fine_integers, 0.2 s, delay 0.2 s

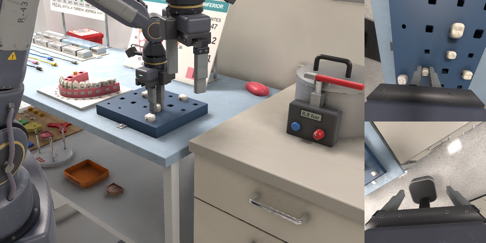R 443 -139 253, 0 1 -100, -12 -99 -1, 110. L 558 195 47, 0 0 -100, 96 29 0, 18. Base. Camera 35 -781 511, 48 77 -42, 85 -53 -1
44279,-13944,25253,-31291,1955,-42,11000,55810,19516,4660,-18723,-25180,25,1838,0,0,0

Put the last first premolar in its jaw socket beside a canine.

44282,-13943,25251,-31292,1955,-40,11000,55838,19466,6170,-18735,-25176,13,0,0,1,0
